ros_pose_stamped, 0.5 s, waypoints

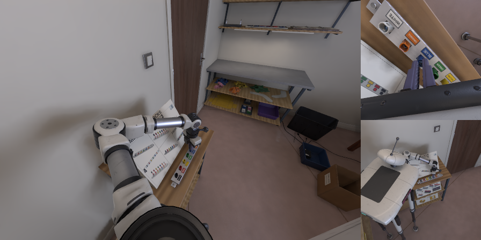R 673 -199 51, 0 -1 -100, -96 -29 0, 8. Base. Camera 251 -21 681, 72 -19 -66, -25 -97 0
pose: {position: {x: 0.6732, y: -0.1991, z: 0.0512}, orientation: {x: 0.805, y: -0.594, z: 0.003, w: 0.004}}
gripper: {position: 0.0083}
base: {forward: 0.0000, left: 0.0000, turn_left: 0.000}

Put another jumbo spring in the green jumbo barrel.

pose: {position: {x: 0.6732, y: -0.1991, z: 0.0563}, orientation: {x: 0.804, y: -0.594, z: 0.003, w: 0.004}}
gripper: {position: 0.0193}
base: {forward: -0.0001, left: -0.0002, turn_left: 0.000}
